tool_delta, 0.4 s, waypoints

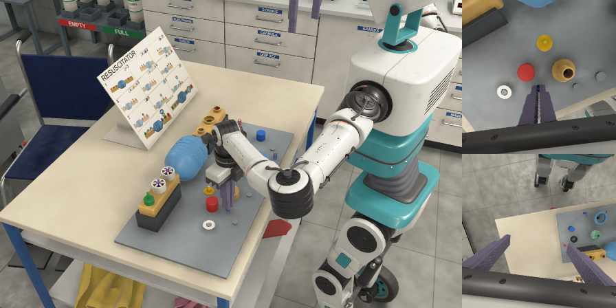R 235 601 1405, 0 100 0, -64 0 -77, 128. L -18 942 910, 0 100 0, 63 0 78, 5. Base. Camera 984, -1 64 77, 100 1 0

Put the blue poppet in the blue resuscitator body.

R500500500 L559537419500500500501 B500500500
